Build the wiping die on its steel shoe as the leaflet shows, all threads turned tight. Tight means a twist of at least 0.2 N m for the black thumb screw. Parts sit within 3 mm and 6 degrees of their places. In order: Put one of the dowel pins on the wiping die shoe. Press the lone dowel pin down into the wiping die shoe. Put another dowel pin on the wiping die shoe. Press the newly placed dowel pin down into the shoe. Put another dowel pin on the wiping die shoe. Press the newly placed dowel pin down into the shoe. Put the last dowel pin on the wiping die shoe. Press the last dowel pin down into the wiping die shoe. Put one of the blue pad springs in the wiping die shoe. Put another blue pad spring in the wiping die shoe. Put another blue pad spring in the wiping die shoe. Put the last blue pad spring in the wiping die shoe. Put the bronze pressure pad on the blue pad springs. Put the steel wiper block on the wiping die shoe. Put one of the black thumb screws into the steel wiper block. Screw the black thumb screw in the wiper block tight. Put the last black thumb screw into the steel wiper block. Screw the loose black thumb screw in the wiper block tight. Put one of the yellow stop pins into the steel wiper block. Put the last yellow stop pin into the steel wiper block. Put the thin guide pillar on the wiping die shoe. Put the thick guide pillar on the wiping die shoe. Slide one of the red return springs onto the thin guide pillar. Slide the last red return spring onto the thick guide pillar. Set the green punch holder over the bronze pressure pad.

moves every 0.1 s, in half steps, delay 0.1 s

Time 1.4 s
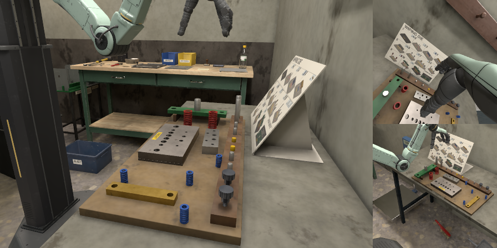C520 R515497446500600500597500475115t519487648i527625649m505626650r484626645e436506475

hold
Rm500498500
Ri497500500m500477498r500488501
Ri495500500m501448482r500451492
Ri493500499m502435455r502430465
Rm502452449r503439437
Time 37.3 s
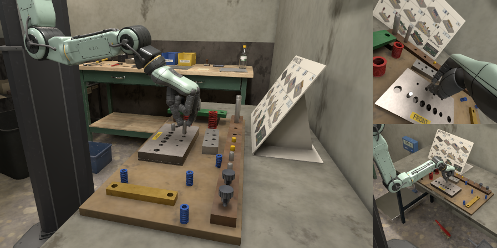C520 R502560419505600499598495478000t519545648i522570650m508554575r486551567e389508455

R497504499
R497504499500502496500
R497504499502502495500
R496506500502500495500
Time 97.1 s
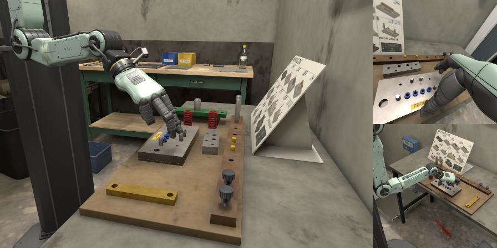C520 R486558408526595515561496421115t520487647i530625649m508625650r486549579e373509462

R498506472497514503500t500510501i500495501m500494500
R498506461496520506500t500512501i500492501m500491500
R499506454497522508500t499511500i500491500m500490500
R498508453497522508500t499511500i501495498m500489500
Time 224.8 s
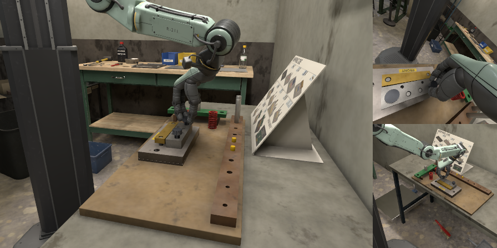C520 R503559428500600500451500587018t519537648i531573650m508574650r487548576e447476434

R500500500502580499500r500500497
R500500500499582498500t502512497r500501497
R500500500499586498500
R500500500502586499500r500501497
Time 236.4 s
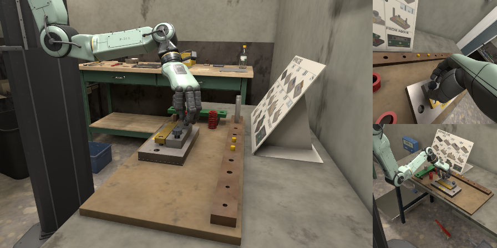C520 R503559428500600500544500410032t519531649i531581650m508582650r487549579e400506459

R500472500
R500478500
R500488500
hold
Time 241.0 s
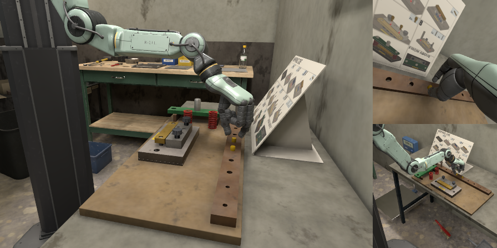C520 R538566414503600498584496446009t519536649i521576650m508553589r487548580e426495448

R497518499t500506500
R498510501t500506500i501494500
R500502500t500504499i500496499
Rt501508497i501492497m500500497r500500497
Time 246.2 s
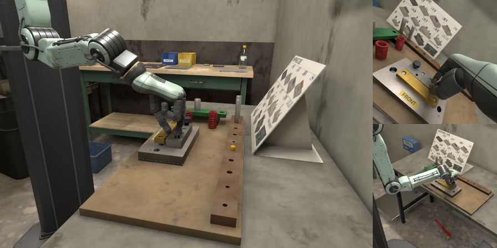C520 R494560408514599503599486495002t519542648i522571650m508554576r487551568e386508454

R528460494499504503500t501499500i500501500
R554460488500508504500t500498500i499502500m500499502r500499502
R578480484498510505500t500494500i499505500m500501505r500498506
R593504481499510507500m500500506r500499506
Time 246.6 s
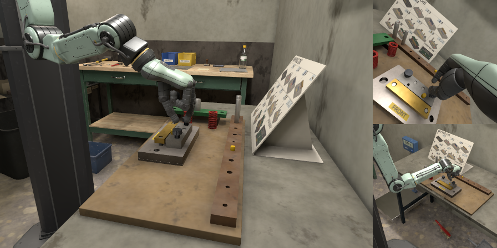C520 R502552407512599502599488491004t520541648i521573650m508554577r487551569e391508451

R599512481499510507500m500497507r500499507
R596514480499512507500m500498507r500499506
R590518480498512505500m500499506r500499505
R585524483498510505500m500501504
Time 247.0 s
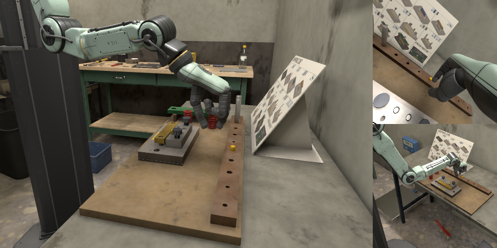C520 R523556402506600501598494483009t520536648i521577650m508552586r487549577e410502443

R565532488499508503500m500500503
R540540490498506501500r500500501
R516532497
hold
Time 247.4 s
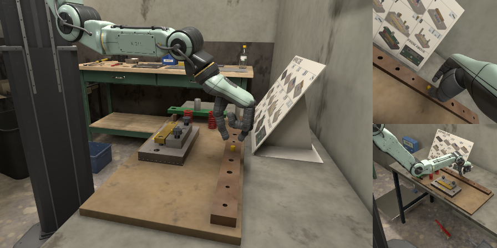C520 R535563400502600500598498478009t520536648i521577650m508552589r487549579e425494438

hold
hold
hold
R501502497
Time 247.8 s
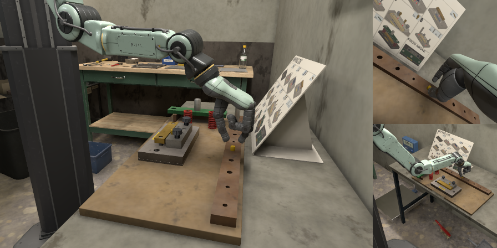C520 R535563400503600499598497478009t520536648i521577650m508552589r487549580e426494438

hold
R499500498
hold
hold
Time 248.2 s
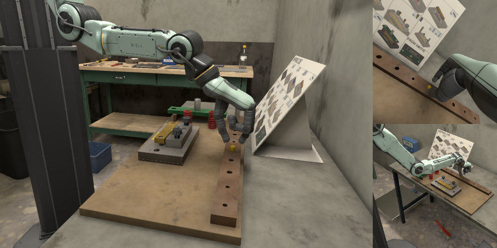C520 R535564399503600499598497478009t520536648i521577650m508552589r487549580e426493438

R500510500
R500522500i500497500
R500524500t500503501i501494500
R499520498i501494500
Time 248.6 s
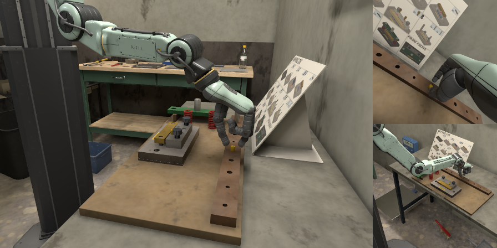C520 R535567399503600499598497478009t520536648i521575651m508552589r487549580e426493437

R499512498t500504501i501494500
Rt500505500
Rt500506500
Rt500505498i500495498m500501499r500500499
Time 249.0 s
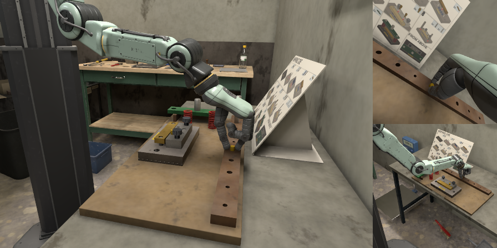C520 R535568399503600499597497478002t520540649i522570651m508552590r487549580e427493437

Rt500508497i501490497m500500497r500500497
Rt501511496i502487496m500499496r500500496
R500500500t501512496m500500496
R500496500m500500496r500500497
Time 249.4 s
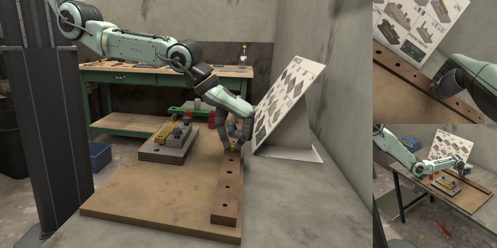C520 R535569399503600499597497478000t520541649i522568650m508552586r487549576e427493437

R500490500t501510497i502490496m500500496r500500497
R500482500t501506499i501493498m500500496r500500497
R498478501t501505499i501495498m500500496r500501497
R498478501m500501497r500501497
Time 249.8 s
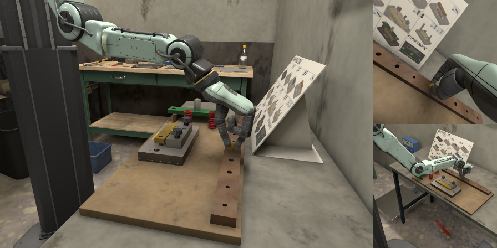C520 R535565399504600499598496478000t519540649i522568650m508552581r487549573e426493437

R497476503r500501498
R480468514500504500500r500501499
R459464526500506500500
R437470540500508500500t501507498
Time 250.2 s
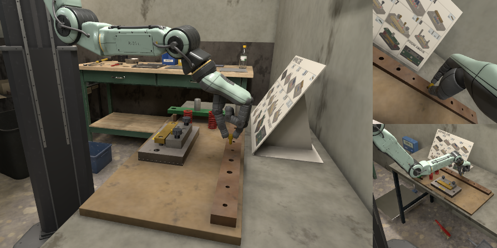C520 R532560401504600499597496476001t520540649i522568650m508553579r487550571e423495439

R422478549500510500500t501508498i501493498
R414486553501510502500t501509498i501492498m500501499r500501499
R416488552501510502500t501510497i501491497m500501498r500501498
R416488552501512502500t501511497i501489497m500501497
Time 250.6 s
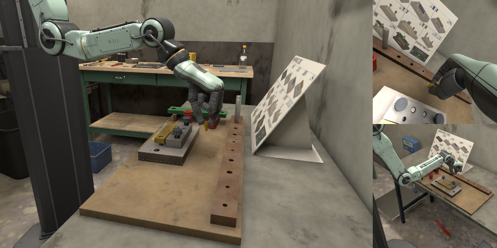C520 R515555411504600499595496469001t520541649i522568650m508554579r487551570e406504448

R419490553501512502500t502512496i502488496r500500498
R433500542501508502500
R454514530501504502500
R476514515501502502500
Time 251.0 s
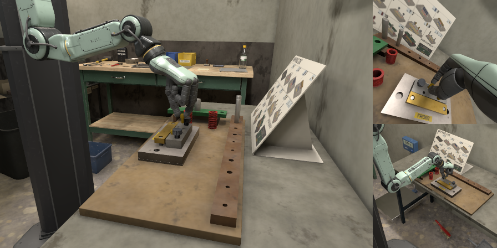C520 R499554422504600498593496462001t520541649i522567650m508554576r487551568e388508457

Rt501509498i501492498
Rt501506499i500495499
Rm500499502r500500501
Ri501494498r500500502
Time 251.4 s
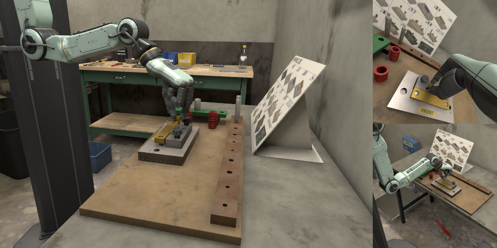C520 R497555423503600499592497462001t519541649i522568651m508554576r487551568e385509458

Rm500499503r500499502
hold
R498500501
hold
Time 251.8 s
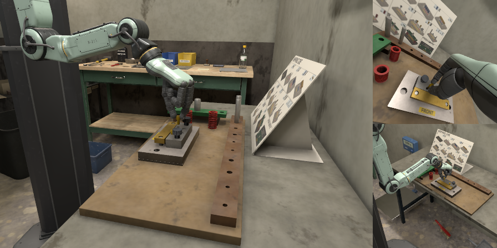C520 R497555423503600499592497462001t519541649i522568651m508553579r487550570e385509458

hold
hold
R502500499501502502500
R502502499503502503500
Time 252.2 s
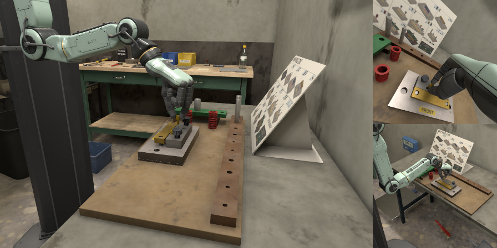C520 R497555423503600499592497462001t519541649i522568651m508553579r487550570e384509458

R502504499503500503500
R501504497503500503500
R501504497503500503500
R502504499503500503500
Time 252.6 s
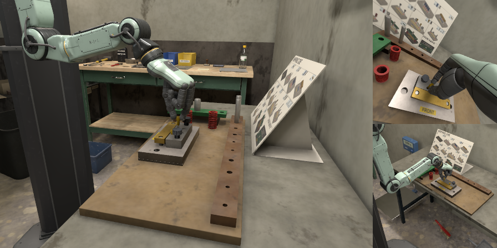C520 R497556423500600502592500461001t519541649i522568651m508553579r487550570e387509457

R502506499
R499510498
R499518498
R500524500
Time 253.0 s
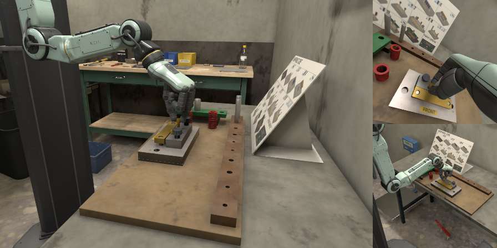C520 R497558422500600503592501461001t519541649i522568651m508553579r487550570e387508457

R500516500
hold
hold
hold
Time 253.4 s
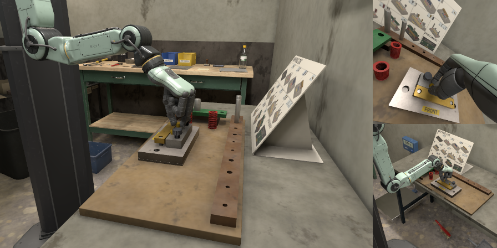C520 R497561422500600503592501461001t519541649i522568651m508553579r487550570e387508457

Rt501504499i500496499r500500501
Rt500501500i500499500
Rt500499500i500501500r500500499
Rr500500499
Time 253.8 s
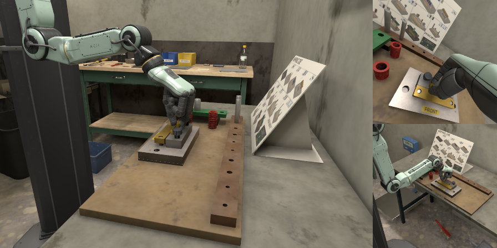C520 R497561422500600503592501461002t519540649i521569651m508553579r487550570e387509457

Rt500499500i500501500
Rt500499500i500501500
Rt500497500i499503500
Rt500495500i499507500m500500502r500499503
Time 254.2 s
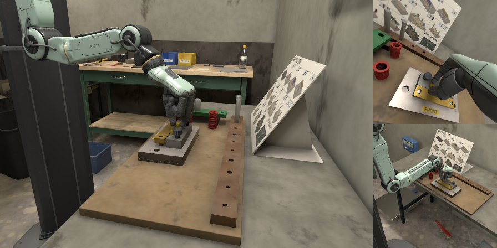C520 R497561422500600503592501461004t519539649i522570651m508553579r487550569e387509457

Rt500497499i499506499r500499506
Rt500500499m500500503r500499507
Rt500501500m500500503r500499506
Rr500499504
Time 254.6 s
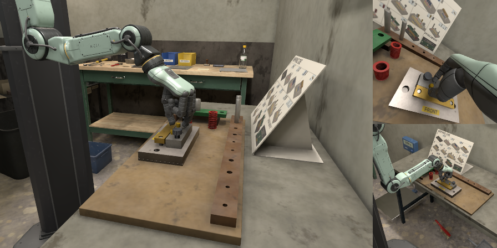C520 R497561422500600503592501461010t519536648i521576650m508553582r487549576e387509457

R500496500m499500503r500500503
R500484500
R501468502m500500503r500500501
R514452511500498500500m500500503
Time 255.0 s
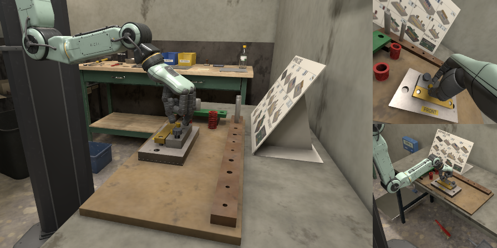C520 R497558423500600503592501461010t519536649i521576650m508553585r487549579e387509457

R532446522498496501500t500498500i500501500
R555460538497494499500m500500503
R572478551499494498500
R578486554499492498500
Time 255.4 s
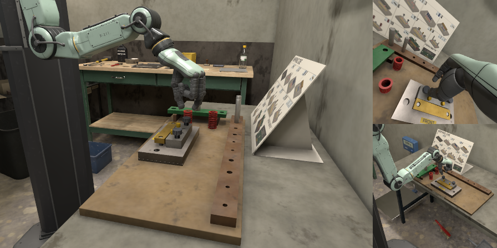C520 R506549429500600501593500464012t519535649i521577650m508553588r487548580e393508456

R579488556499492498500
R578488554498492496500
R578486554498492496500
R578486554500492496500
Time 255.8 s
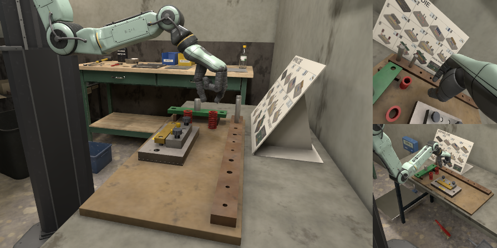C520 R524546441501600500595499470012t519534649i521578650m508553589r487548580e407504456

R579486556500492496500
R578488554498492496500
R574490552498492496500
R556502540
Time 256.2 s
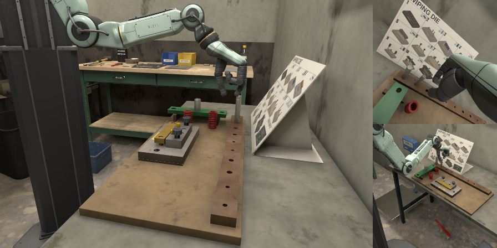C520 R542543453503600499597497476012t519534649i521578650m508553589r487548580e422498459

R535512523501496497500
R514512511
hold
hold
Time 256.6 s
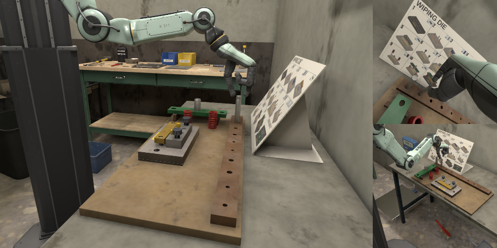C520 R549545458504600499598496478012t519534649i521578650m508553589r487548580e430494461

R499498498
hold
hold
R501500497
R501500497
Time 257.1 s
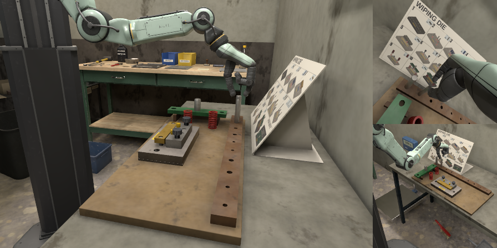C520 R549545458504600499597495478012t519534649i521578650m508553589r487548580e429494461

hold
hold
R498514501
R497528499t501503500i500499500
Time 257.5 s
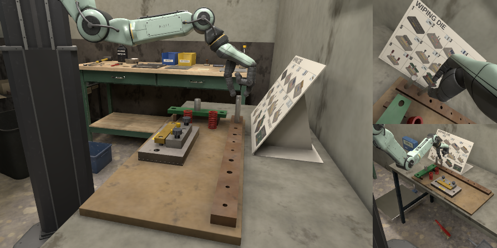C520 R549545458505600499597495478012t519534649i521578650m508553589r487548580e430494460

R497534499t500507499i500496500
R499530498499500498500
R498518501t500505500i500496500
R498506501t500503500i500495500
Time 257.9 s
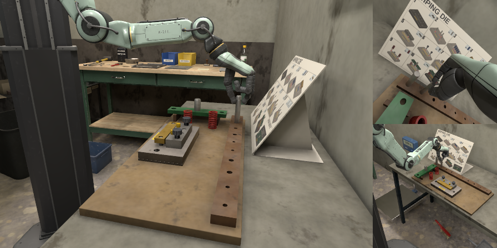C520 R548552457505600499597495478005t519540648i521574650m508553589r487548580e429495460

Rt500503500
Rt500502499i500498499
Rt501509497i501493497m500500498r500500498
Rt502515495i502487495m500500496r500500496
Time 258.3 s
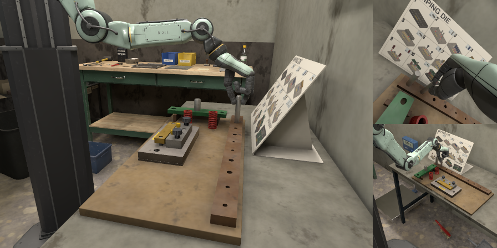C520 R548552458505600499597495478003t519541649i521572650m508553589r487548580e429495461

Rt502516495i503485495
Rm500500496r500500496
R500492500m500500496r500500497
R500482500m500500496r500500497
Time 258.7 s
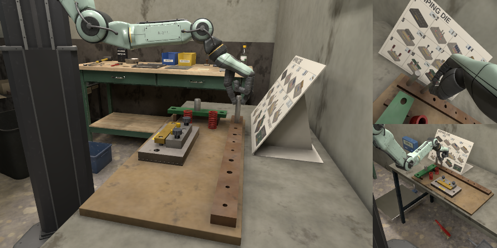C520 R548552458505600499597495478000t519543648i522571650m508553584r487548574e429495460

R500472500m500500496r500501497
R500464500
R492454493m500500496r500501497
R479444479
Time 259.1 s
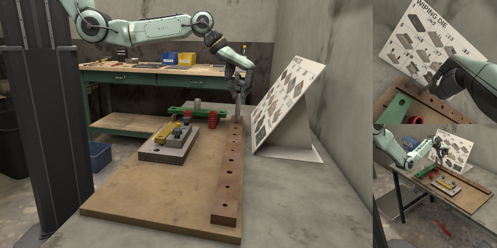C520 R548546457505600499597495478000t519543648i522571650m508553580r487549571e429495460

R460450461m500500497r500501497
R443468443m500501498
R431486431
R427490428t503514495m500501499r500502499
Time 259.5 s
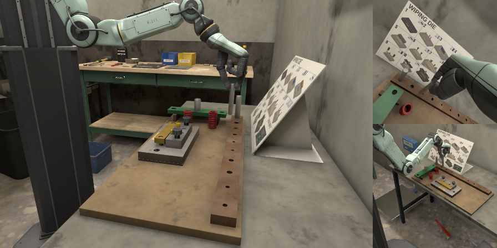C520 R538537448506600499597494478001t519543648i522571650m508554577r487550568e422498458

R429490427
R430490429
R428490430
R427490428
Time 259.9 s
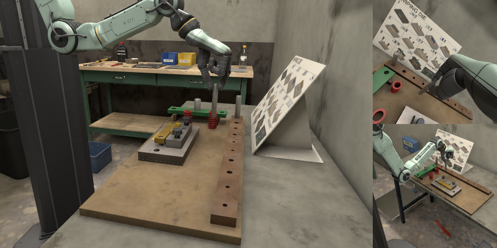C520 R523535432506600499597494478001t520543648i522571650m508554576r487552568e410503454

R429490427
R429488427
R430490429
R430490429
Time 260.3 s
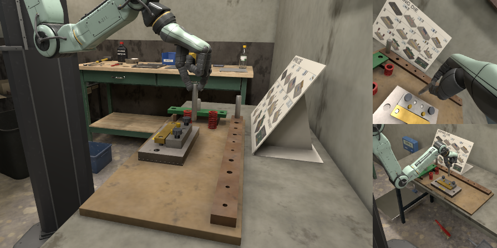C520 R507532416506600499597494478001t520543648i522571650m508554576r487552568e400506451

R430490429
R429492427
R434508434
R444532445
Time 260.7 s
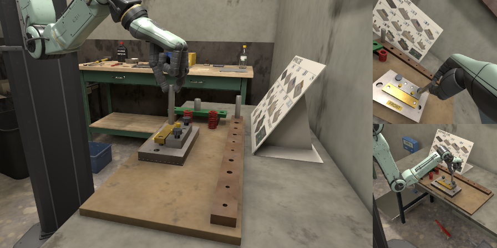C520 R490532399506600499597494478001t520543648i522571650m508554576r487552568e392507449

R461552463
R484556483
R497544497
R501520502
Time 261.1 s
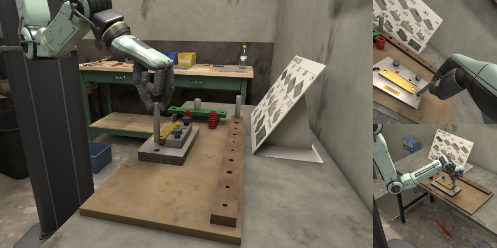C520 R484543394505600499597495478001t520543648i522571650m508554576r487552568e388508451

hold
hold
hold
hold
